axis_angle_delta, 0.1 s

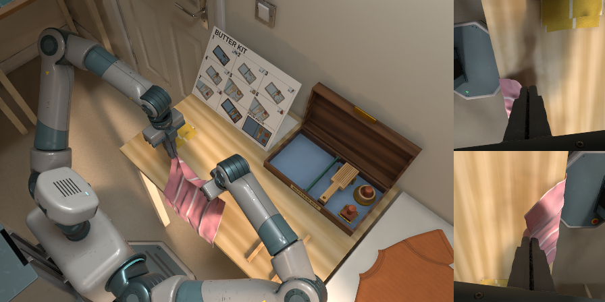R 423 -147 151, -1 31 -95, -99 13 6, 2. L 424 58 152, -1 -8 -100, 100 0 -1, 2. Base. Camera 98 -557 1259, 36 38 -85, 71 -71 -2

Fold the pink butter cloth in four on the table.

right position: 5.5 0.0 -2.9; rotation: -0.44 0.17 -0.88 5.7; gripper: 0.0
left position: 5.6 0.0 -2.9; rotation: 0.00 -1.00 -0.02 0.5; gripper: 0.1
base: 0.0 0.0 0.0
